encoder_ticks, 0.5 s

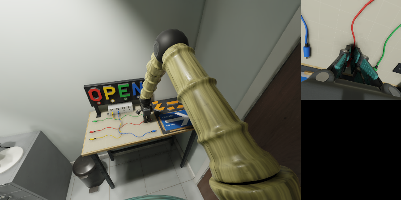R joints 118 -9 7 88 -9 -30 101, 804 -77 19, 1 -3 -100, 99 13 0, 11. Torso joints 756. Camera 135 -12 755, 78 -11 -62, -14 -99 0
3387,1950,2133,3046,1945,1707,3202,11,756

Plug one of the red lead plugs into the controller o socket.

3428,2058,2218,3106,1932,1792,3028,0,758
